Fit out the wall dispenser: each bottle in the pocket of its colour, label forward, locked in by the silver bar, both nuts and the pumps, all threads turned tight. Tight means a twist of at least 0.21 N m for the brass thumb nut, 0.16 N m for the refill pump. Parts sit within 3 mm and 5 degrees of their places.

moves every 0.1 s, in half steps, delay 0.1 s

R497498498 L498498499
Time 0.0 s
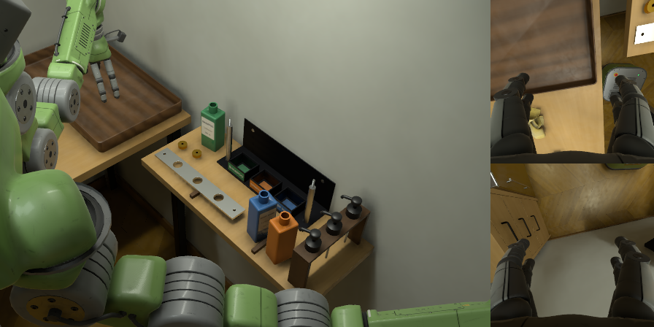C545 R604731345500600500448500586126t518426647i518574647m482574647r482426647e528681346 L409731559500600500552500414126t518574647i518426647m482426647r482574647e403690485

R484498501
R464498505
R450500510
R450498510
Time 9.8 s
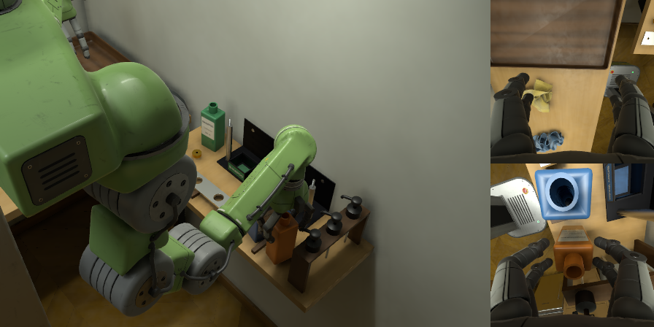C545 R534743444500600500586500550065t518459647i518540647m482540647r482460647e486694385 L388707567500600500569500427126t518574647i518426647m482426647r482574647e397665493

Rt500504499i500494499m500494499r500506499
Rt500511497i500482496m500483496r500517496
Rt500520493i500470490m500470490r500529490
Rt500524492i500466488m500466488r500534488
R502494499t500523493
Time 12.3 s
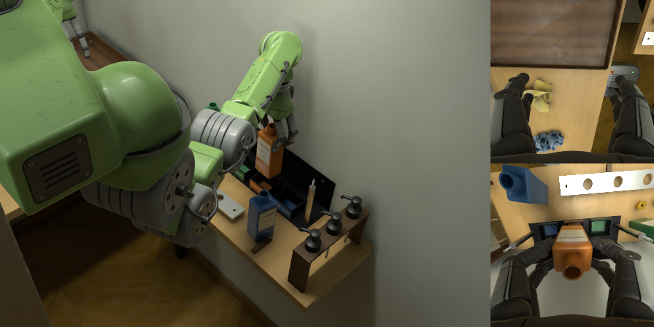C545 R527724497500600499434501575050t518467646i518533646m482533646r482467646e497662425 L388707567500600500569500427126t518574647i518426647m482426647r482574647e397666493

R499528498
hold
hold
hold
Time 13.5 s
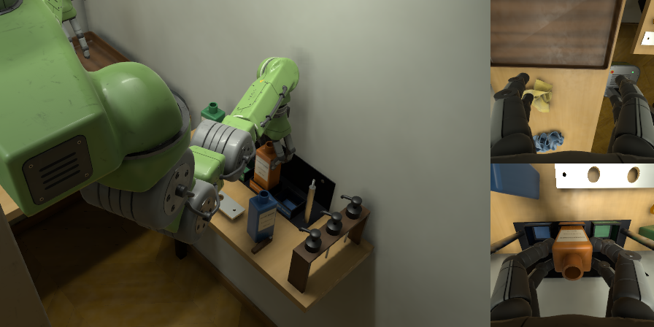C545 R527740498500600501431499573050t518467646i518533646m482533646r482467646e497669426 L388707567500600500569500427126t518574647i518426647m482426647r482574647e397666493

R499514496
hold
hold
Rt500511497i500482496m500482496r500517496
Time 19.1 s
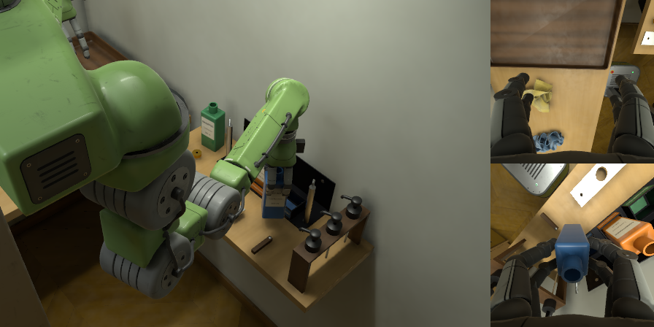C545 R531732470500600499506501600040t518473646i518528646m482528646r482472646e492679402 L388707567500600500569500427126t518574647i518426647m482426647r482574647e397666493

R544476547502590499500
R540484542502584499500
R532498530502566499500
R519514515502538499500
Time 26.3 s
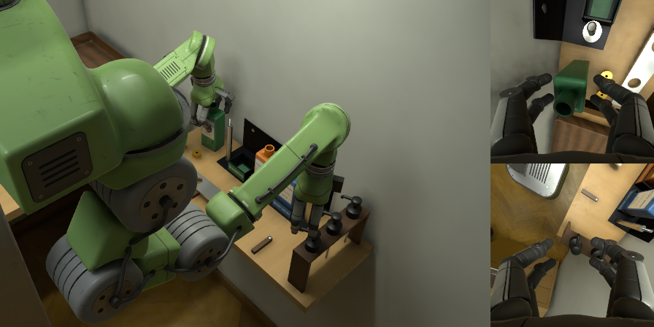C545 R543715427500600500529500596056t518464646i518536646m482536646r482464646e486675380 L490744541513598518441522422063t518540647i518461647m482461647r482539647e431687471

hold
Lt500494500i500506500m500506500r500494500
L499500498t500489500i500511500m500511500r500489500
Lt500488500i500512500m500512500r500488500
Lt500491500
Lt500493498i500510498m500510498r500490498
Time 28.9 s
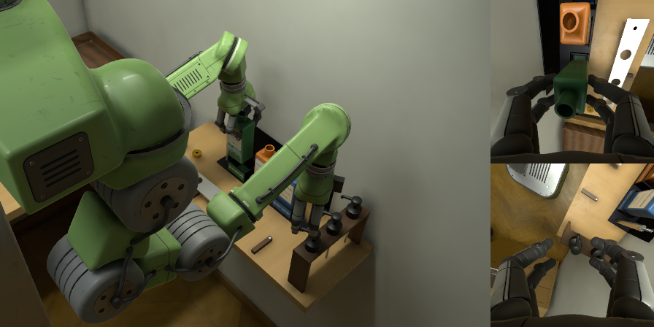C545 R544716428500600500529500596056t518464646i518536646m482536646r482464646e486675380 L510728513515598516431522431041t518528646i518472646m482472646r482528646e438684462

hold
hold
L497500500499500498500
hold
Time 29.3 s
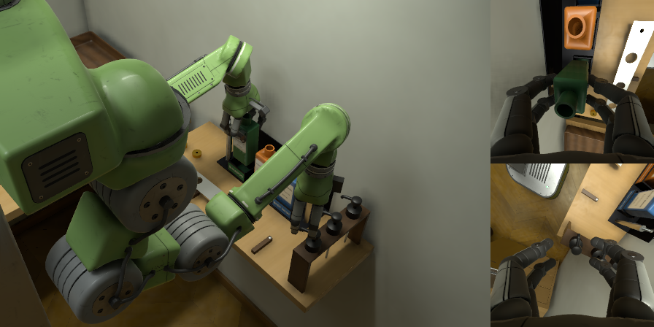C545 R543715427500600500529500596056t518464646i518536646m482536646r482464646e486675380 L512730513516597516431522432041t518528646i518472646m482472646r482528646e439685462

hold
R499498498 L498508501
L498518504499498498500
L498524504
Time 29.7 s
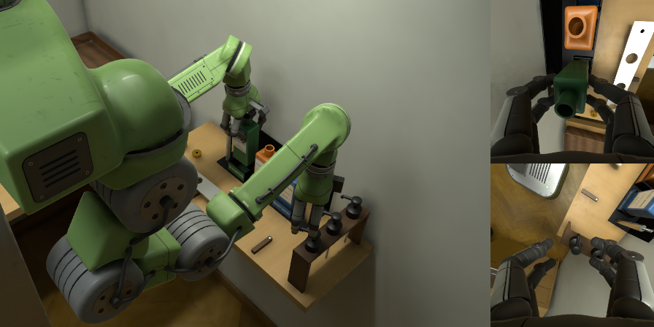C545 R544715427500600500529500596056t518464646i518536646m482536646r482464646e486675380 L512731514516597515431522431041t518528646i518472646m482472646r482528646e439685462

L498528501500498497500
L497534500e496506498
L496544498
L496556498
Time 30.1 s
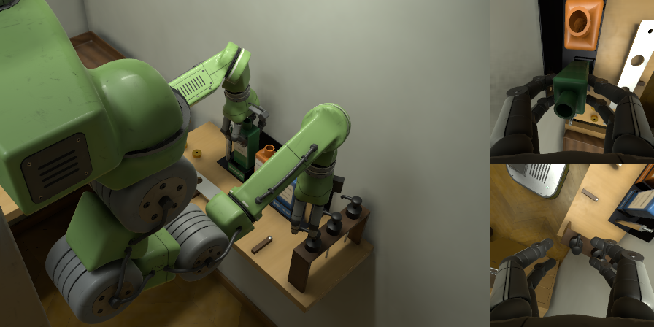C545 R543715427500600500529500596056t518464646i518536646m482536646r482464646e486675380 L513735515518597516432524430040t518528646i518472646m482472646r482528646e438686462

L497564500
L500562503
Lr500469490
hold
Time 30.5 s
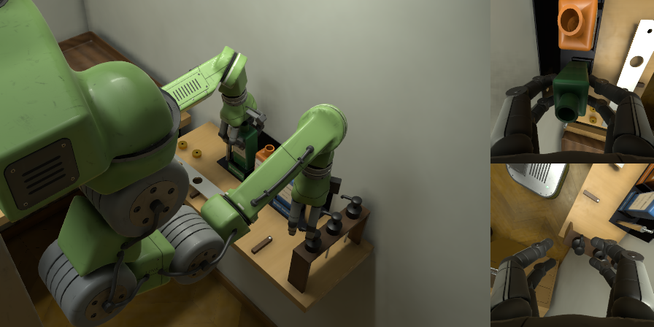C545 R542714426501600501529499596056t518464646i518536646m482536646r482464646e487675380 L512737513519597516433525431040t518528645i518473645m482473645r482528644e438687462

hold
L502536506
L502516506
L504496507
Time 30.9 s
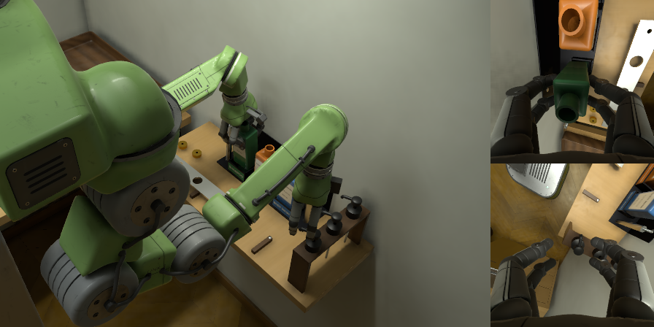C545 R542715426500600501529499596056t518464646i518536646m482536646r482464646e487675380 L512737513518597516432524430040t518529645i518473645m482473645r482529644e438687463

L501478504500500503500
L498472501495502507500
L497472497492506509500
L495482494495504507500
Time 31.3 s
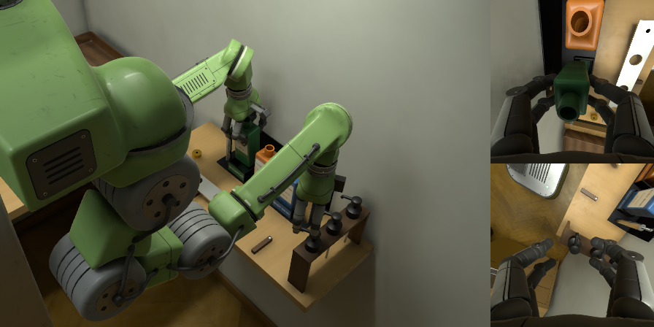C545 R544716428500600500529500596056t518464646i518536646m482536646r482464646e487675380 L513734515515598513431520430040t518529646i518473645m482473645r482529645e440684464

hold
hold
hold
hold
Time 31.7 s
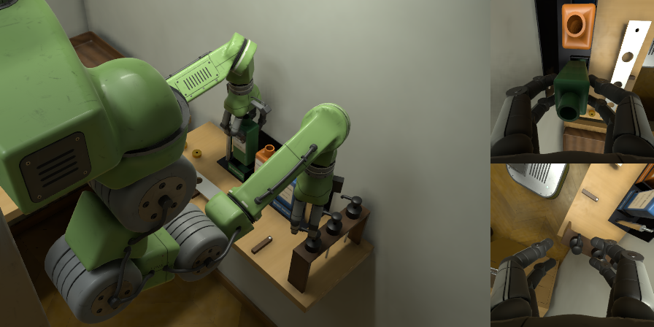C545 R543715427500600500529500596056t518464646i518536646m482536646r482464646e486675380 L512732514512599511429516431040t518529646i518473645m482473645r482529645e442682465

hold
hold
L496500498
hold
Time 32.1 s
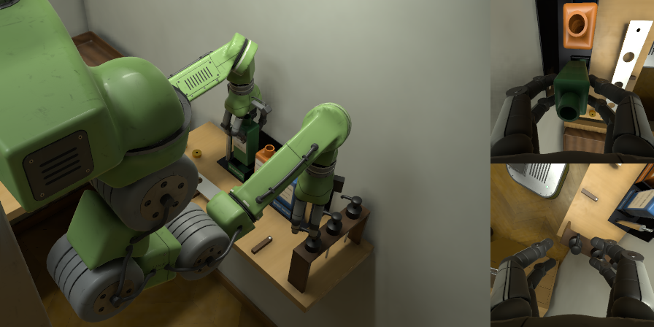C545 R544715428500600500529500596056t518464646i518536646m482536646r482464646e486675380 L513732514512599511429516431040t518529646i518473645m482473645r482529645e442682465

hold
hold
L497506500494502505500
L497514500488504511500
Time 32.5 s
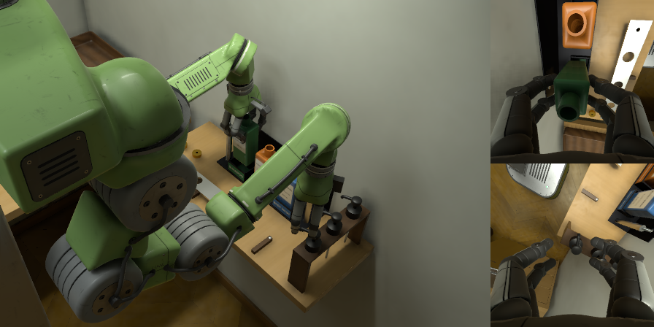C545 R544715427500600500529500596056t518464646i518536646m482536646r482464646e486675380 L512732514512599511429516431040t518529646i518473645m482473645r482529645e442682465

L497522500
L499524498
L497516497500500500500
hold
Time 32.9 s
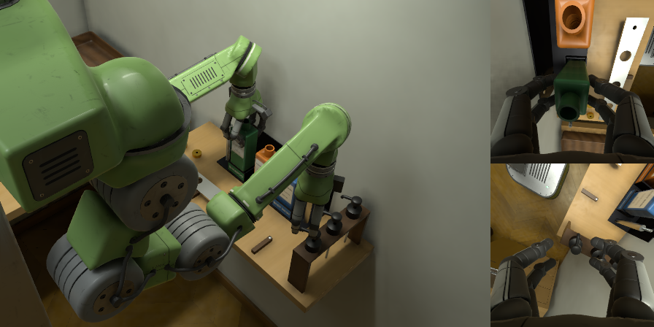C545 R544715428500600500529500596056t518464646i518536646m482536646r482464646e486675380 L512737514507600505427509432040t518529646i518473645m482473645r482529645e444681467

hold
hold
L499516498
L499532498
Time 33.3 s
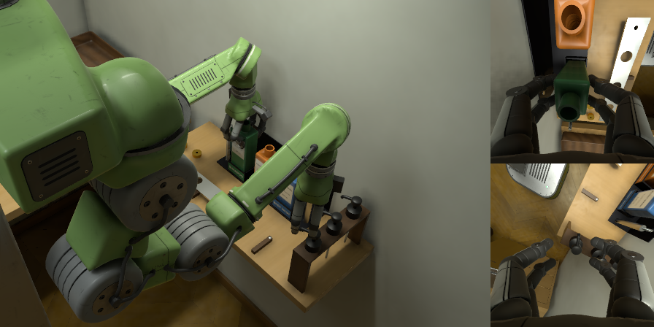C545 R544715427500600500529500596056t518464646i518536646m482536646r482464646e486675380 L512737514507600505427509432040t518529646i518473645m482473645r482529645e444682467

L497532500
L496526498
L496514498
hold
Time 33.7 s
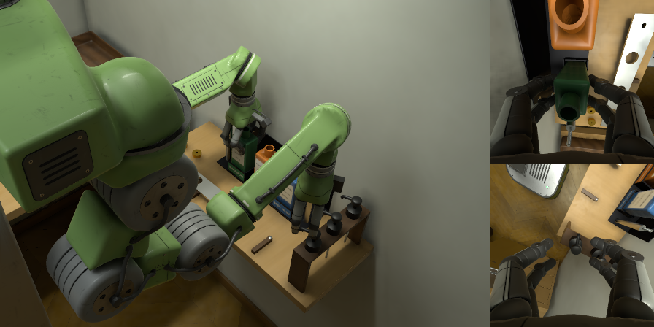C545 R544715427500600500529500596056t518464646i518536646m482536646r482464646e486675380 L512744514507600505427509432040t518529646i518473645m482473645r482529645e444683467

hold
hold
Lt500483495i500523493m500523493r500475492
Lt500494499i500508499m500508499r500491499
Lt500501500i500499500m500499500r500501500
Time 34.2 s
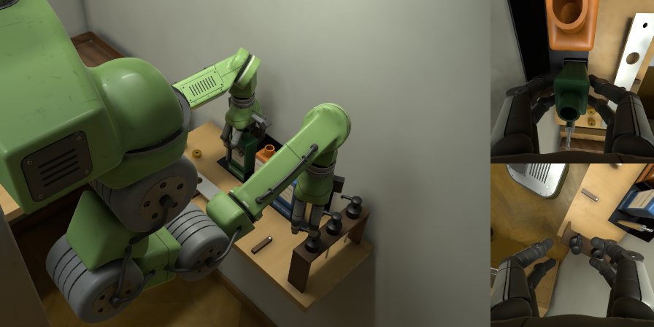C545 R544715427500600500529500596056t518464646i518536646m482536646r482464646e486675380 L512744514507600505427509432041t518529646i518472645m482472645r482529646e444684467

Lt500501500i500499500m500499500r500501500
Lt500502500i500499500m500499500r500501500
L499502498t500502500i500499500m500499500r500502500
Lt500506500i500495500m500494500r500506500
Lt500508500i500489500m500489500r500510500
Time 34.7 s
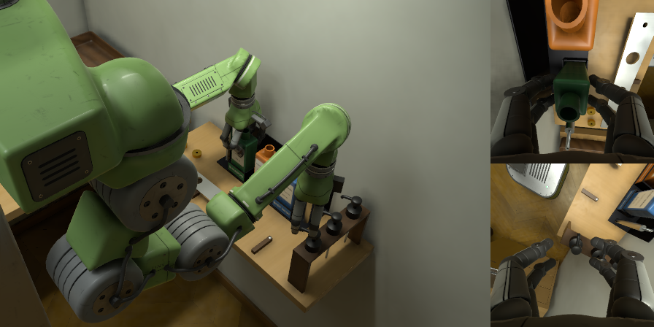C545 R544715427500600500529500596056t518464646i518536646m482536646r482464646e486675380 L512745514507600505427509432045t518531646i518470645m482470646r482531646e444684467

Li500491501m500491501r500508501
hold
hold
hold
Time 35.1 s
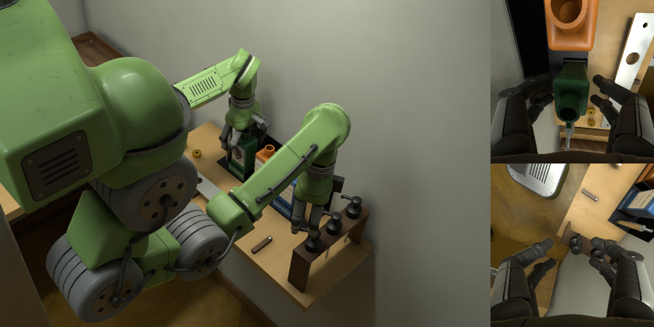C545 R544715427500600500529500596056t518464646i518536646m482536646r482464646e486675380 L512745514507600505427509432063t518539646i518460646m482460646r482540647e444684467

L497494500t500501501
L497476500
L497454500
L489432494
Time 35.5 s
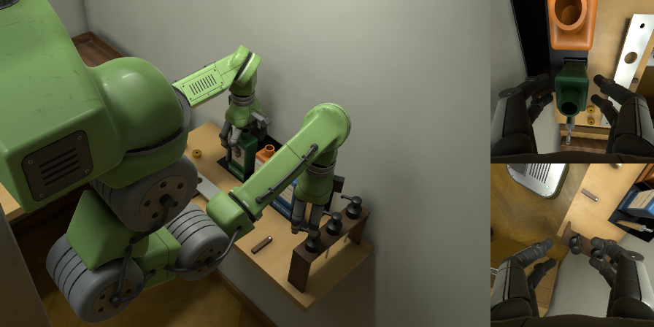C545 R544715427500600500529500596056t518464646i518536646m482536646r482464646e486675380 L512741514507600505427509432064t518540647i518460646m482460647r482540647e444683467

L478418487498500501500
L460432479497500503500
L442458474497500503500
L423498467494500502500
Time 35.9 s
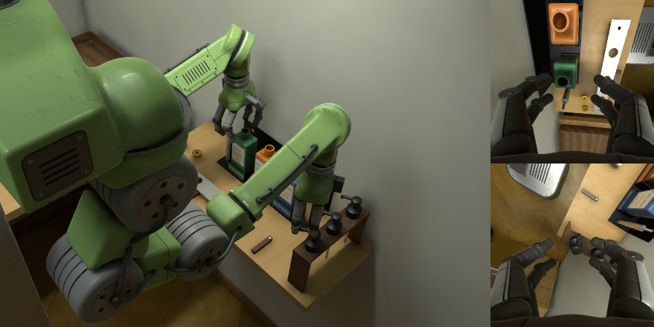C545 R544715427500600500529500596056t518464646i518536646m482536646r482464646e486675380 L506727511507600504427508432064t518540647i518460646m482460647r482540647e441680465

L410532462493502504500
L410564467493502504500
L421586476493500504500
L434602489493500504500
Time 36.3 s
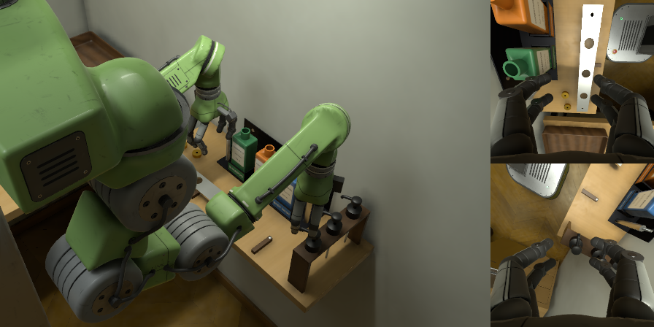C545 R543715427500600500529500596056t518464646i518536646m482536646r482464646e486675380 L488736504506600500427504432064t518540647i518460646m482460647r482540647e427687458

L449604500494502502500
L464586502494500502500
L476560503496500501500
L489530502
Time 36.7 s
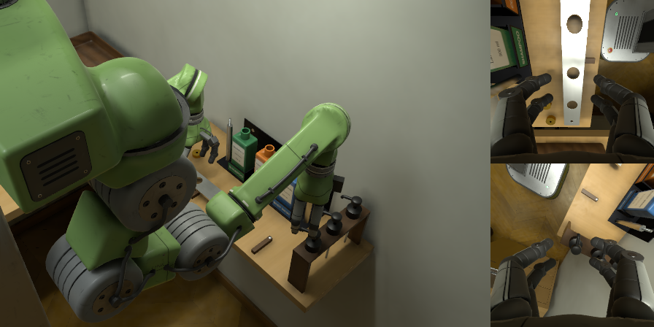C545 R544715428500600500529500596056t518464646i518536646m482536646r482464646e487675380 L479755504504600495426499432064t518540647i518460646m482460647r482540647e420694454

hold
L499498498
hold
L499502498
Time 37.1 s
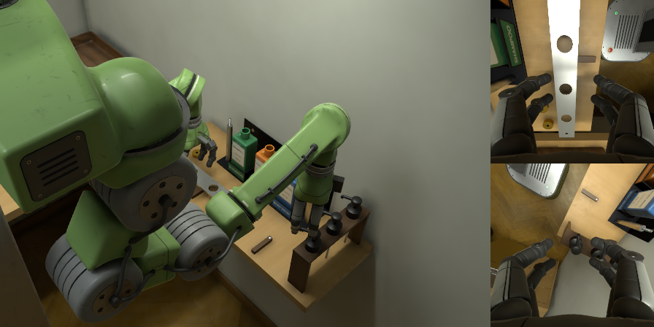C545 R543715427500600500529500596056t518464646i518536646m482536646r482464646e486675380 L478758504504600495426499432064t518540647i518460646m482460647r482540647e420695454

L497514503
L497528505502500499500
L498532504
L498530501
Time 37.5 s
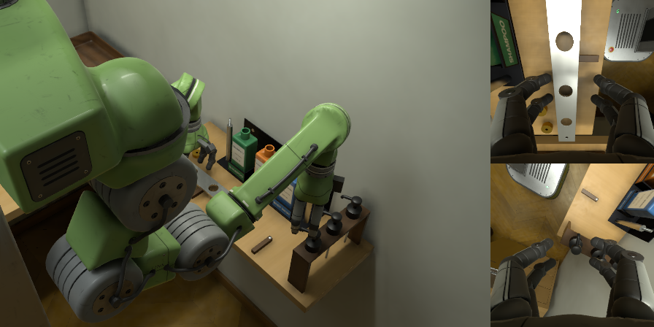C545 R544715427500600500529500596056t518464646i518536646m482536646r482464646e487675380 L478762505504600495426500432064t518540647i518460646m482460647r482540647e420696454

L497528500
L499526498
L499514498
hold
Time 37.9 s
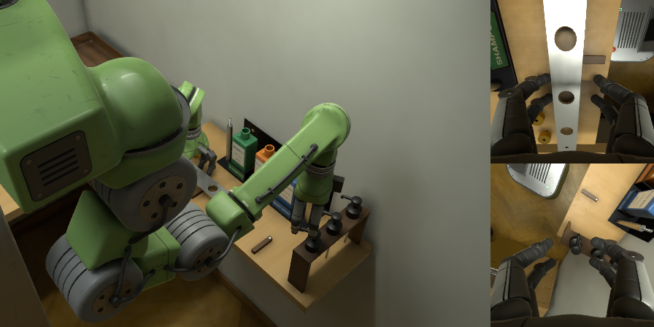C545 R544715427500600500529500596056t518464646i518536646m482536646r482464646e486675380 L478768505504600495426500432064t518540647i518460646m482460647r482540647e420697455

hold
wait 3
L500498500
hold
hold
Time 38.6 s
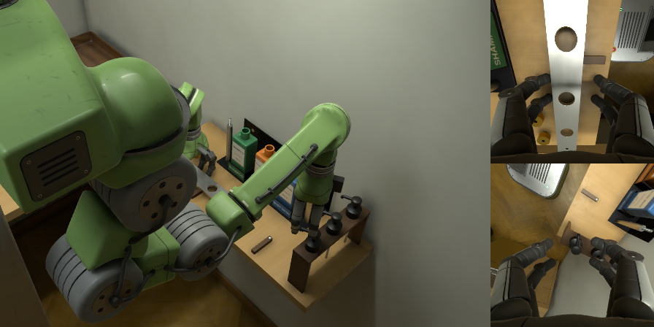C545 R544715427500600500529500596056t518464646i518536646m482536646r482464646e486675380 L478768505504600495426500432064t518540647i518460646m482460647r482540647e420697455

L499498498
hold
L499496498
L499478498
L499460498
L499452498
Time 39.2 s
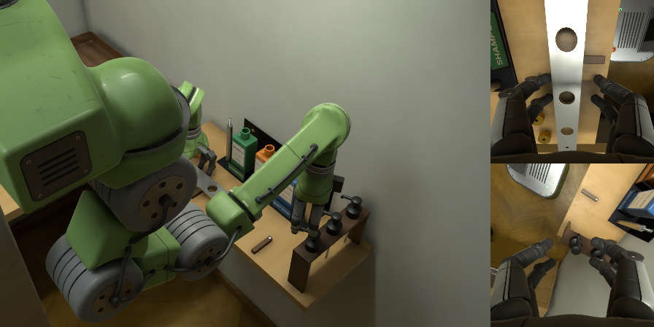C545 R544715427500600500529500596056t518464646i518536646m482536646r482464646e486675380 L478766505504600495426500432064t518540647i518460646m482460647r482540647e420697455

L499458498
L499474498
hold
hold
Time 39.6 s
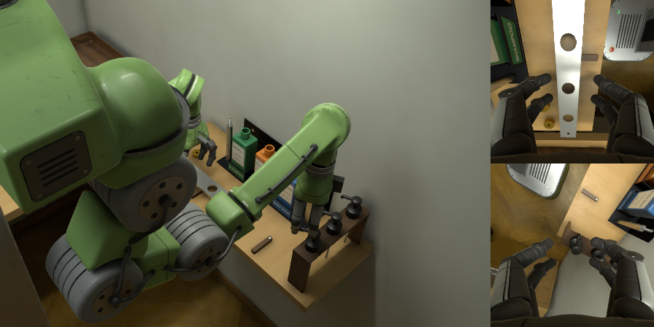C545 R543715427500600500529500596056t518464646i518536646m482536646r482464646e486675380 L478758505504600496426500432064t518540647i518460646m482460647r482540647e419695454

hold
hold
L495510512
L491522526
L491530524
